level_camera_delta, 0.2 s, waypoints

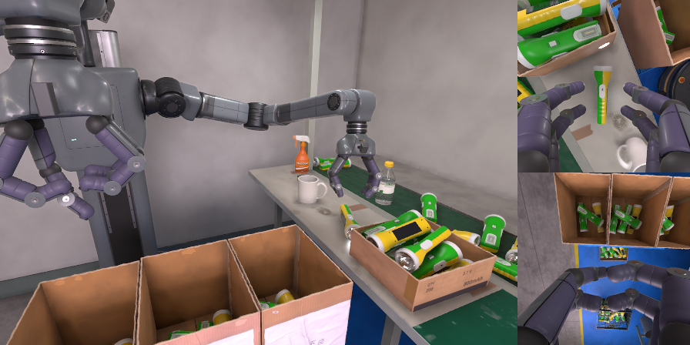R -228 158 315, 0 100 0, 91 0 41, 0, tips 0 0 176, 22 14 130, -22 14 130, -22 -13 130. L 289 341 768, -2 98 -19, -100 0 9, 63, tips 22 41 176, 22 -41 175, -22 -41 175, -22 40 176. Camera 481, 0 34 94, 100 1 0

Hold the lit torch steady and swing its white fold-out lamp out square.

R500500500t500499500i500500500m500500500r500500500 L500499500500500500501t500500500i500500500m500500500r500501500
